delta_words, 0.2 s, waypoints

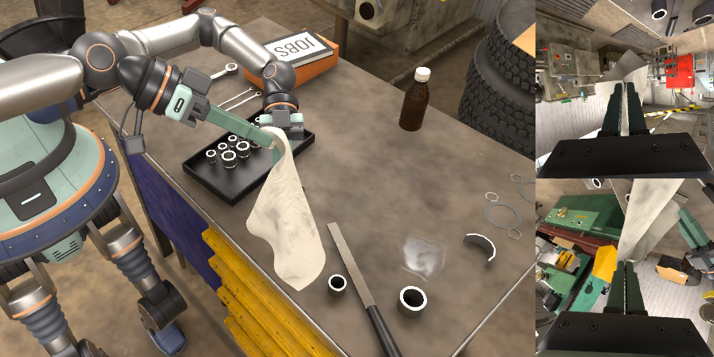R -24 418 465, 83 56 -2, -23 37 90, 2. L 5 602 537, 1 38 -93, 100 0 1, 8. Camera 1651, -3 73 68, 100 4 0

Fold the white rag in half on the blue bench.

R right 0 tipright 1 close 2 L right 0 tipaway 0 close 5
